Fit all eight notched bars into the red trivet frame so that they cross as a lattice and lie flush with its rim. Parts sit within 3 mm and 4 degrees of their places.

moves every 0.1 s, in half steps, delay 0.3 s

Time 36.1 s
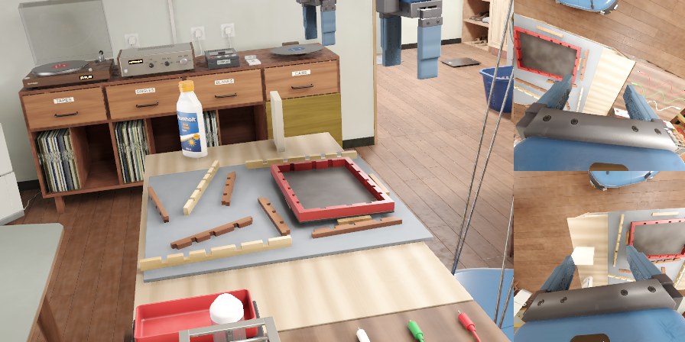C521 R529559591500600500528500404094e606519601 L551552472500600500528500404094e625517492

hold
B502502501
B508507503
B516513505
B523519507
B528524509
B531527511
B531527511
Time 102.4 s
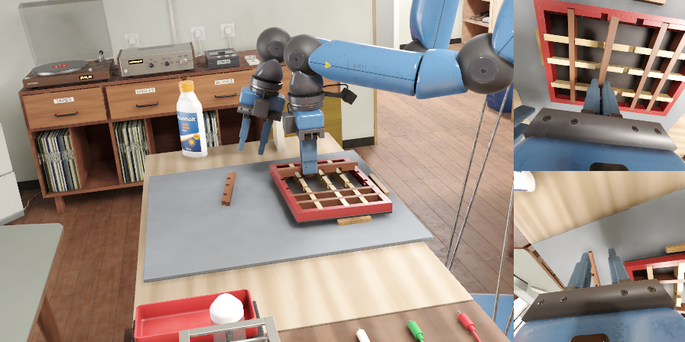C521 R486611561471596497596529496033e581571569 L516613529498600500512500401008e588557492

hold
hold
R502500499
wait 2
L501504502
L502508503499500498500
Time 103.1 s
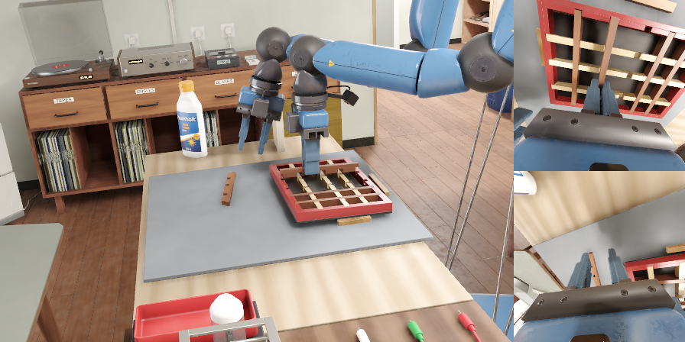C521 R486611561471596498596529496033e581571569 L516614530496600497516497401008e589557494

L502510503
L501510502
L502510499
L500510497
L499506496
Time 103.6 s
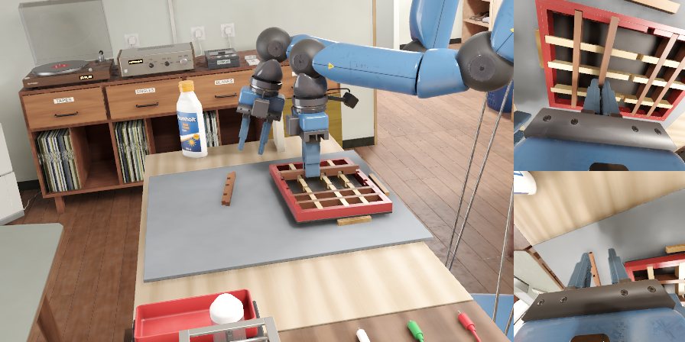C521 R486611561471596497596529496033e581571569 L517616531497600496516497401008e588556494

L501504494
L502506496
L500504500
L498506501
L498506501
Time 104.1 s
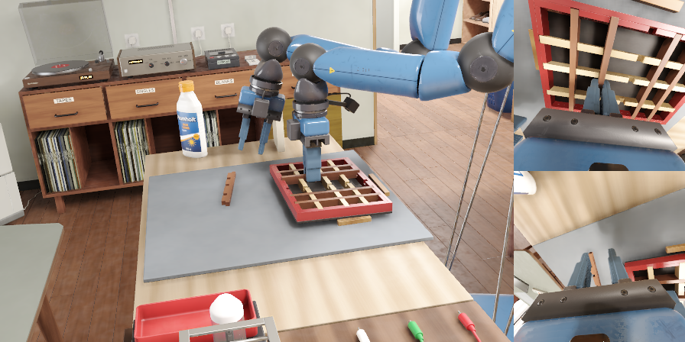C521 R486611561471596497596529496033e581571569 L517618530497600496517497401008e589557494

L500504500
hold
hold
L500500500500500500519
hold
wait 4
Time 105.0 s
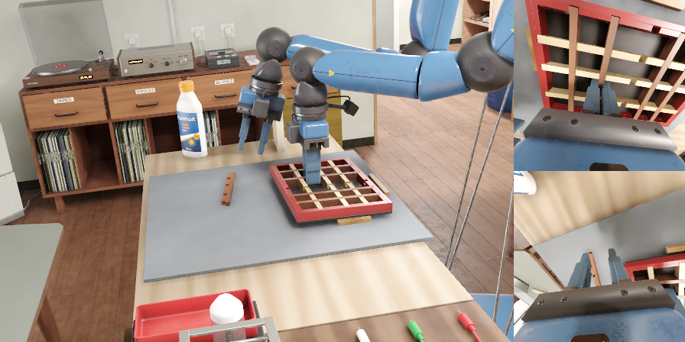C521 R486611561471596497596529496033e581571569 L517619530497600496516497401008e588556494

hold
hold
R498500497500500497500 L500492500
R493502490501500494500 L500480497503500500500
R483508473502500489500 L498466491508498501500
R468516454502500479500 L493454480515498504500
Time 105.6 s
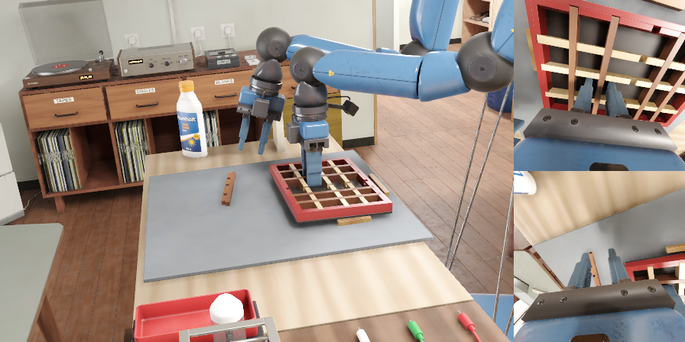C521 R486611561471596497596529496033e581571569 L517619530497600496516497401027e588556494

R460518440501500472500 L487454470524498505500
R458518437503500470500 L485466459532496506500
R465516446502500476500 L483472453535494507500
R478510464500500483500 L481472452535494507500
R488504481 L483472453536496508500
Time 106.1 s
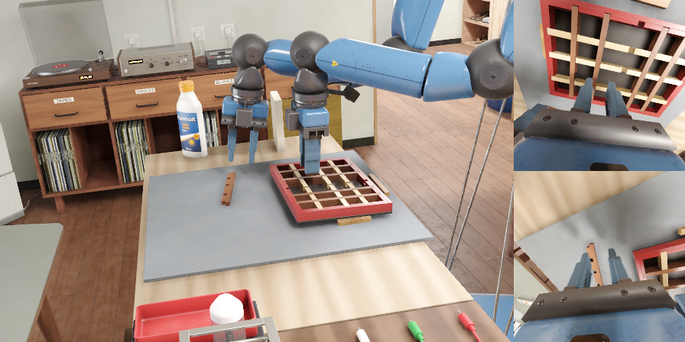C521 R479614552486599499599514496033e566567566 L515609526494600508518509402027e591559489

R495498494500500497500 L483472453538496507500
L483470453536496505500
L480470453536496505500
L481478454534496505500
L483486458531496505500
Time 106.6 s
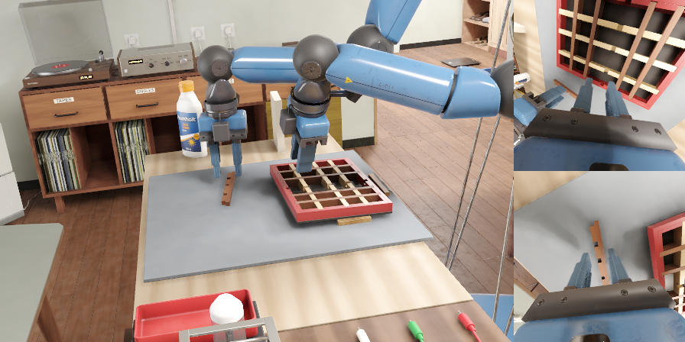C521 R474616543500600500600500496033e552560561 L510602513486590541520543412027e596564476

L488492467525498504500
L495494479517498502500
L496496491
hold
L500498500500500500500
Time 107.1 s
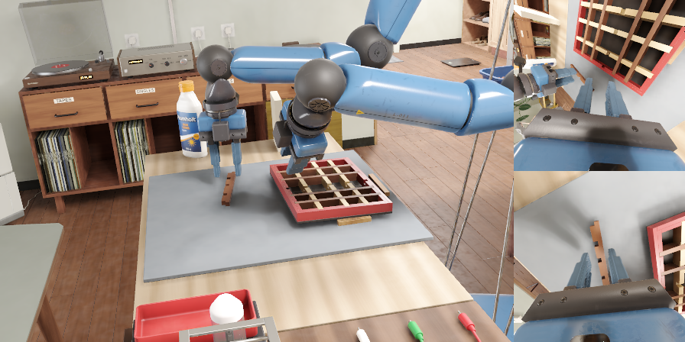C521 R474616543500600500600500496033e552560561 L506596501481573566520568430027e596564467

hold
R502500499
hold
hold
hold
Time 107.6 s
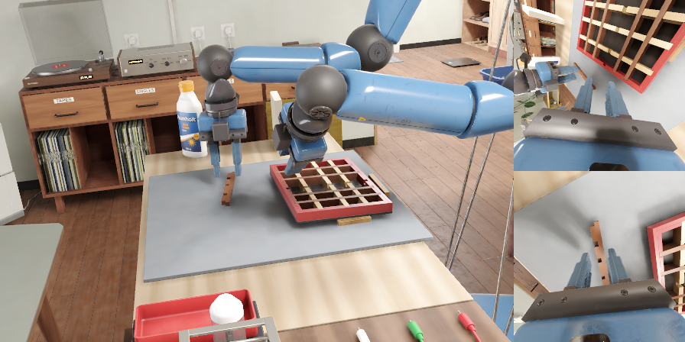C521 R474616543500600500600500496033e552560561 L505596500480571568520571432027e596564466

hold
R500504500
R500512500
R500522500
R500528500
R500522500
R500512500498500501467
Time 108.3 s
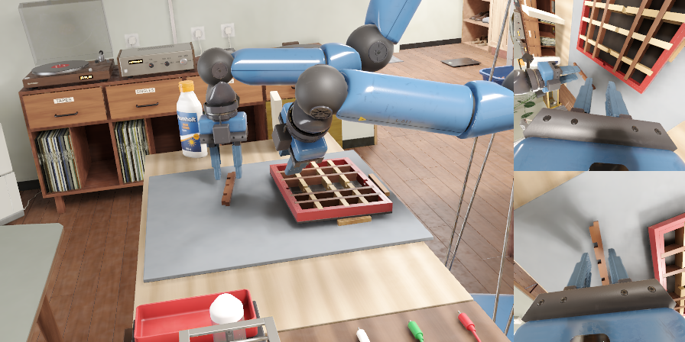C521 R474619543500600500600500496033e552560561 L505596500480571568520571432027e596564466

hold
R501500502500500500500
hold
hold
hold
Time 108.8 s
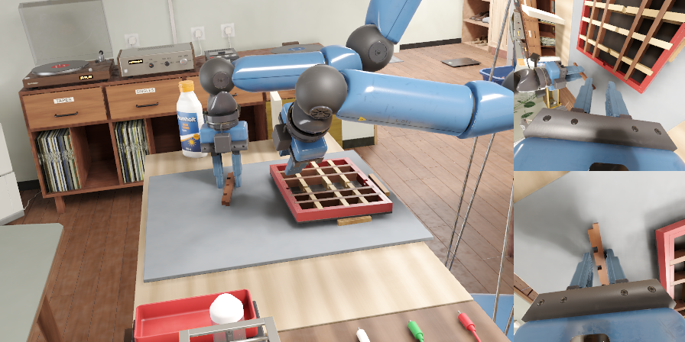C521 R474623543500600500600500496020e552560561 L505596500480571568520571432027e596564466

R502498499
R505486494497506500500
R515470486493512498500
R531460472485526494500
R548456457476542488500
R559460446470550483500
R565468440467554479500
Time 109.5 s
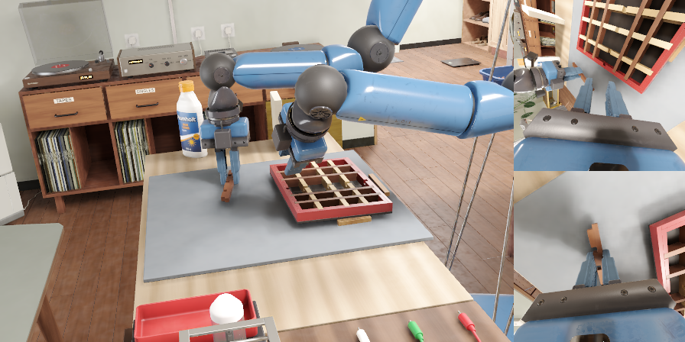C521 R476618541501600496599499489015e554561561 L505596500480571568520571432027e596564466

R566472438468556474500
R568470437469556468500
R568468437469554465500
R566470438470552463500
R565476440472550459500
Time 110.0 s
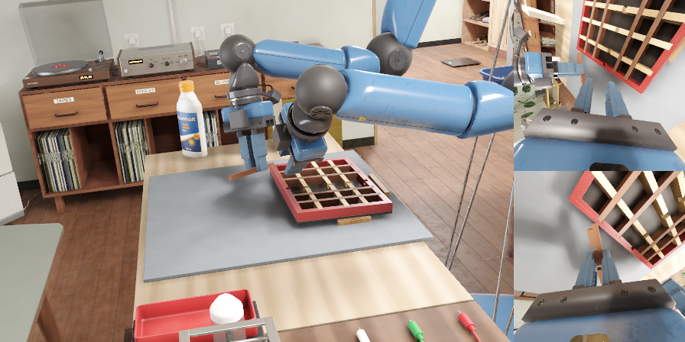C521 R491609527509595469583476450015e563565563 L505596500480571568520571432027e596564466

R563480444475546459500
R549486456479534465500
R536492468485524474500
R518496481491514484500
hold
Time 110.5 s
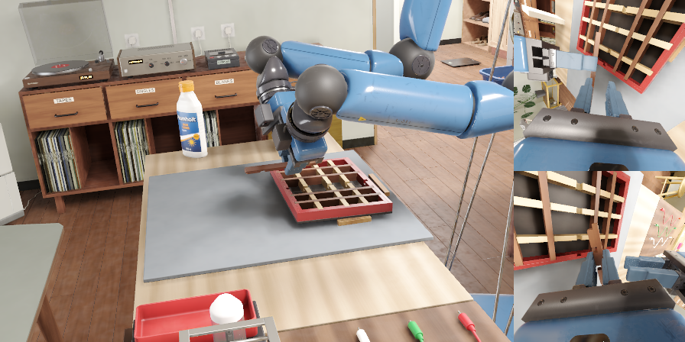C521 R509602511518578440537438431015e575569565 L505596500480571568520571432027e596564466

R500500500
hold
hold
hold
L501504504
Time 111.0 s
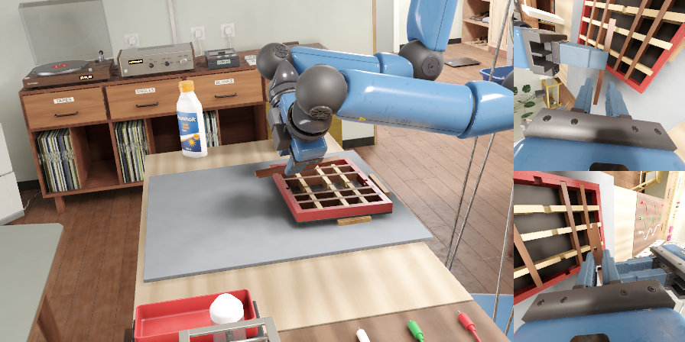C521 R514601506520571432520429432015e579570566 L505596500480571568520571432027e596564466

L500512510
L498520517
L497522522
L496518518500498500500
L497510510
L499504506
hold
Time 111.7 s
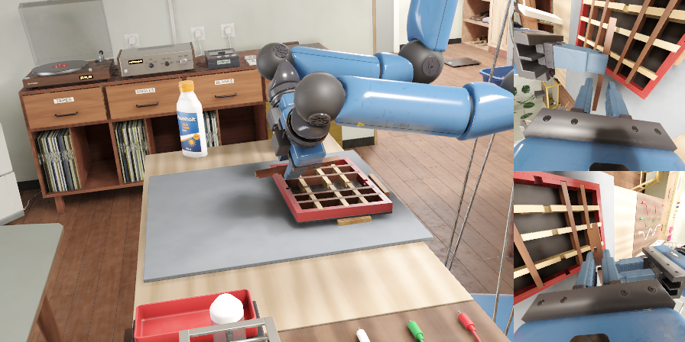C521 R514601506520571432520429432015e579570566 L505600504480571568520571432027e596564468

hold
L500500500500500500473
hold
hold
hold
hold
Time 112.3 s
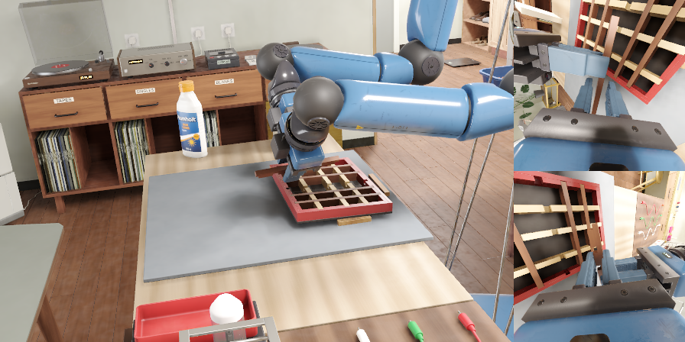C521 R514601506520571432520429432015e579570566 L504601505479571568521571432027e596564468

hold
R500500500500500500515
hold
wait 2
R500498503
R494492515503500500500
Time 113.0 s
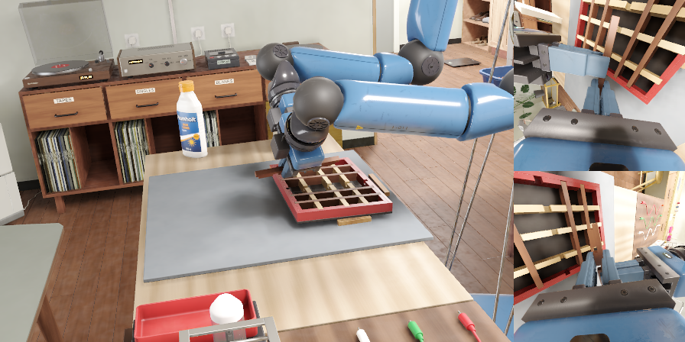C521 R514601506520571432520429432021e579570566 L504601505479571568521571432008e596564468

R481486529508500501500
R463484550518500504500
R446486568526500508500 L501500502497500500500
R436494572532500509500 L506504505490502500500
R430500574534500509500 L511508512483502498500
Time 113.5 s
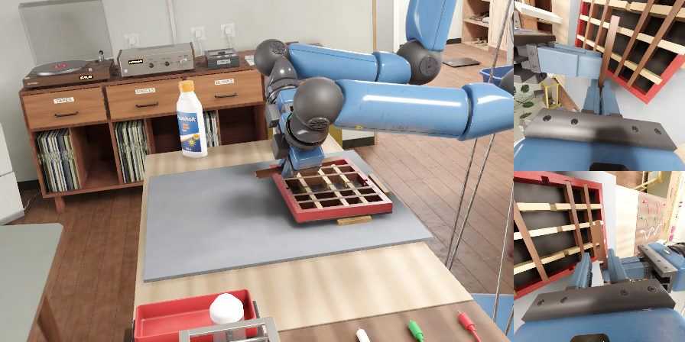C521 R512600510520573434521431430030e577570566 L504601505479571568521571432008e596564468

R429502575536500511500 L516514515475502496500
R429502575537500510500 L522516519468504497500
R428502574537500510500 L523516521464504495500
R428500574537500510500 L523516521464504495500
R429500575536500511500 L521516522464504495500
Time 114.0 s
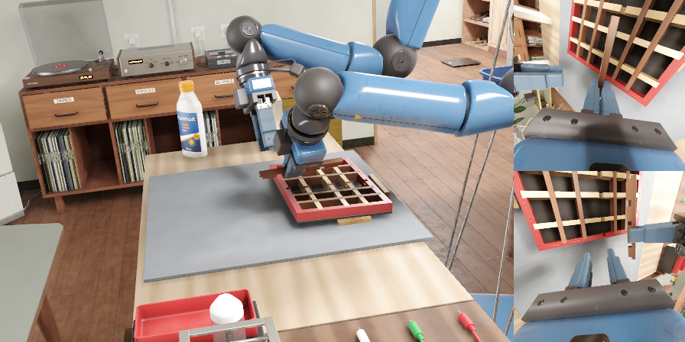C521 R492598531511591461526459412030e561564565 L507604507482581556521559422008e597565472

R432500570534500512500 L523516521464504492500
R447500557529500509500 L524516519464506492500
R461500539522500506500 L524516519465506493500
R478500521 L522518519465504493500
R493498508504498502500 L520518517470504493500
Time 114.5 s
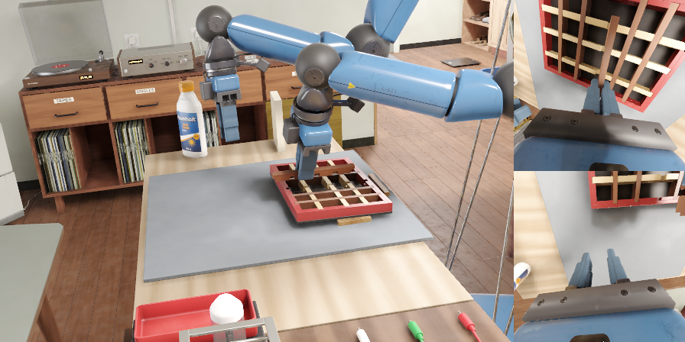C521 R473598551502600492528492404030e548558565 L513608513489596525520527406008e596563480

R498498501 L515514514478504494500
L509508508486502498500
L505504504
L502500499499500498500
hold
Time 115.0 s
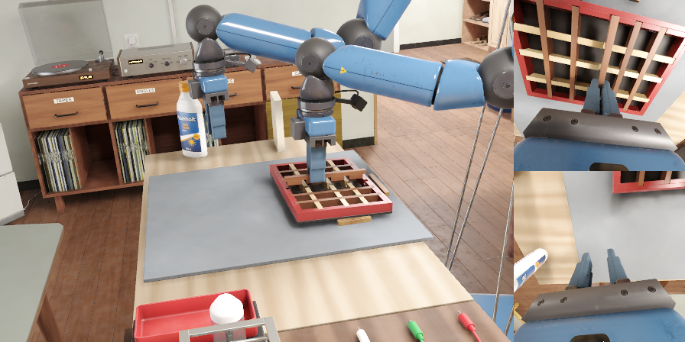C521 R469598555500600500529500404030e546557565 L518613517496600499517500401008e594561486

hold
L500504503
L501508504
L501510502
L500510500
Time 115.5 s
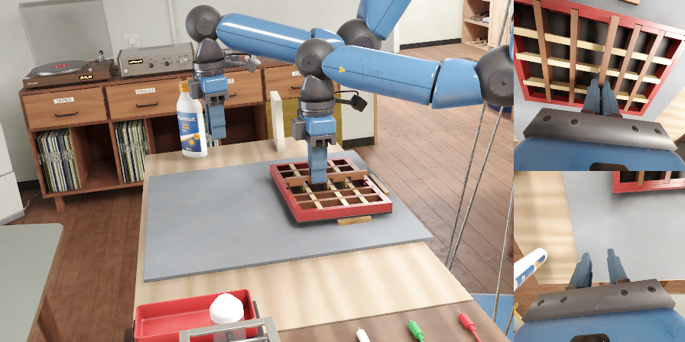C521 R469598555500600500529500404030e546557564 L519613518496600497517497401008e593561487

L500512500
L500510500
L500506497
L501504494
L501506494
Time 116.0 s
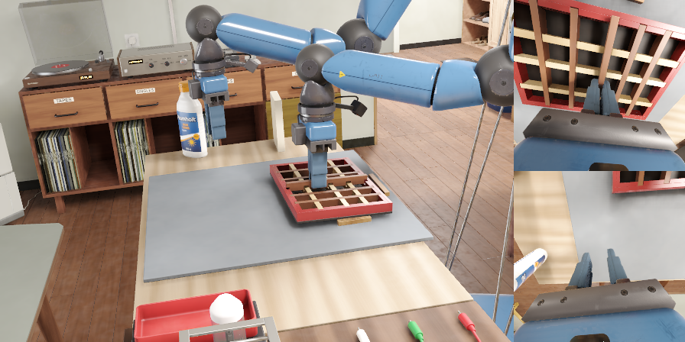C521 R469598555500600500529500404030e546557564 L519617518497600497517497401008e593561487

R500500500 L499506498
L500506500
L501506502
L500504500
L500502500
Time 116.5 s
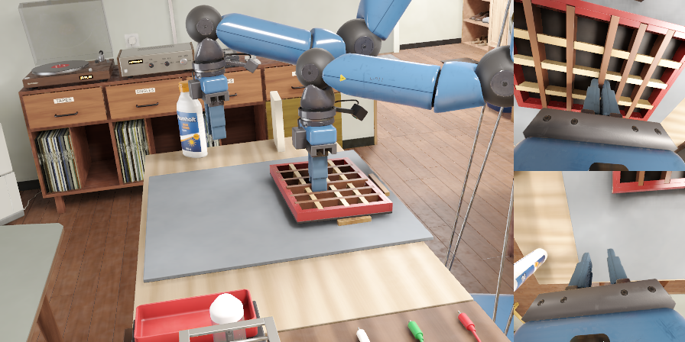C521 R469598555500600500529500404030e546557565 L519618518497600497517497401008e594561487

hold
hold
L500500500500500500517
hold
hold
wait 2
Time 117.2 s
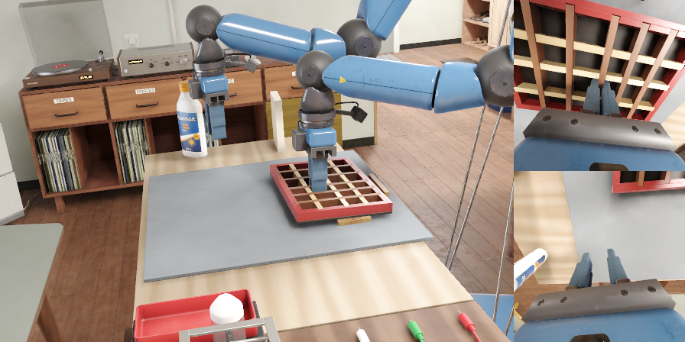C521 R469598555500600500529500404030e546557564 L519619518497600497517497401008e594561487

hold
L502492499
L502478496501500502500
L504456489502500506500
L505430479503500510500
L509414468505502516535
